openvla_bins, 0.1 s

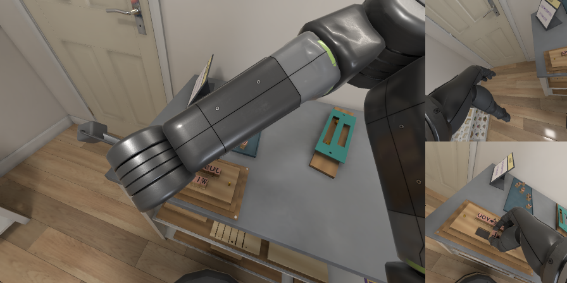R -91 61 398, -24 58 78, 33 -70 63, 7, tips 15 30 124, 16 60 125, 7 45 63, -10 42 56, -22 42 51. L -386 -14 158, -5 66 75, 20 74 -64, 96, tips 15 12 123, 21 -106 124, 4 -106 125, -13 -107 122, -28 -104 102. Base. Head -12 35. Camera 405, 5 -66 -75

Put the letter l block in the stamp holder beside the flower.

128 128 128 128 128 128 0 128 128 128 128 128 128 128 128 128 128 128 128 128 128 128 128 128 128 128 128 128 255 128 128 128 128 128 128 128 128 128 128 128 128 128 128 128 128 128 128 128 128
